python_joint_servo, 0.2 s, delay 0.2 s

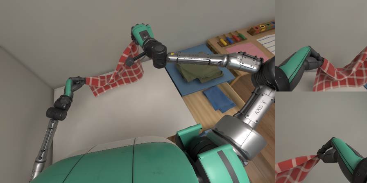R joints 134 61 -123 124 25 -51 91, 559 -175 1320, 71 5 -70, 70 7 71, 0, tips 15 43 124, 22 50 126, 8 51 125, -13 47 122, -28 49 109. L joints 16 45 -19 117 40 -27 58, 543 127 1157, 43 -76 -49, -87 -20 -45, 0, tips 15 -47 124, 22 -52 126, 5 -48 126, -12 -47 122, -28 -49 109. Torso joints 382. Base. Camera 45 -63 1714, 51 -8 -86, -30 -95 -9
right.servo_j([2.339, 1.069, -2.144, 2.173, 0.428, -0.896, 1.583])
right.gripper.move(0.000)
right.move_thumb(0.015, 0.043, 0.124)
right.move_index(0.022, 0.050, 0.126)
right.move_middle(0.008, 0.051, 0.125)
right.move_ring(-0.013, 0.047, 0.122)
right.move_little(-0.028, 0.049, 0.109)
left.servo_j([0.276, 0.781, -0.334, 2.039, 0.704, -0.464, 1.016])
left.gripper.move(0.000)
left.move_thumb(0.015, -0.047, 0.124)
left.move_index(0.022, -0.052, 0.126)
left.move_middle(0.005, -0.048, 0.126)
left.move_ring(-0.012, -0.047, 0.122)
left.move_little(-0.028, -0.049, 0.109)
torso.move(0.382)
base.move(0.000, 0.000, 0.000)

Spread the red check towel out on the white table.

right.servo_j([2.251, 1.088, -2.152, 2.167, 0.307, -0.847, 1.642])
right.move_thumb(0.021, 0.083, 0.100)
right.move_index(0.018, 0.025, 0.112)
right.move_middle(0.005, 0.038, 0.118)
left.servo_j([0.453, 1.001, -0.514, 1.972, 0.920, -0.301, 0.763])
left.move_thumb(0.022, -0.088, 0.100)
left.move_index(0.018, -0.026, 0.113)
left.move_middle(0.005, -0.035, 0.118)
left.move_ring(-0.013, -0.047, 0.122)
